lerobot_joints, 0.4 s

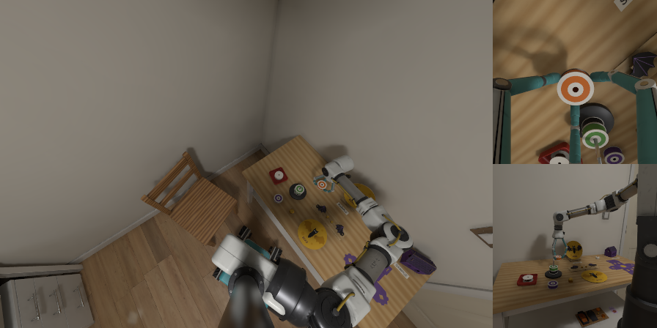R joints 70 29 -95 83 74 -73 -117, 624 -139 76, 0 0 -100, -99 12 0, 51, tips 0 -31 199, 28 17 199, -28 16 199. Torso joints 489. Base. Camera 31 26 1213, 36 24 -90, 54 -84 0
{"j1.pos": 70.5, "j2.pos": 29.5, "j3.pos": -95.0, "j4.pos": 82.5, "j5.pos": 74.1, "j6.pos": -73.4, "j7.pos": -116.9, "grip.pos": 29, "thumb_x.pos": 0.0, "thumb_y.pos": -31.0, "thumb_z.pos": 199.1, "index_x.pos": 28.3, "index_y.pos": 16.6, "index_z.pos": 199.3, "middle_x.pos": -27.7, "middle_y.pos": 16.3, "middle_z.pos": 199.3, "t1.pos": 489.0, "forward.pos": 0.0, "left.pos": 0.0, "turn_left.pos": 0.0}

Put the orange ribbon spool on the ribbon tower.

{"j1.pos": 74.3, "j2.pos": 30.3, "j3.pos": -94.3, "j4.pos": 97.9, "j5.pos": 74.6, "j6.pos": -80.0, "j7.pos": -103.6, "grip.pos": 21, "thumb_x.pos": 0.0, "thumb_y.pos": -23.7, "thumb_z.pos": 197.8, "index_x.pos": 18.1, "index_y.pos": 10.8, "index_z.pos": 197.3, "middle_x.pos": -17.7, "middle_y.pos": 10.1, "middle_z.pos": 196.8, "t1.pos": 489.7, "forward.pos": 0.1, "left.pos": 0.2, "turn_left.pos": 0.0}
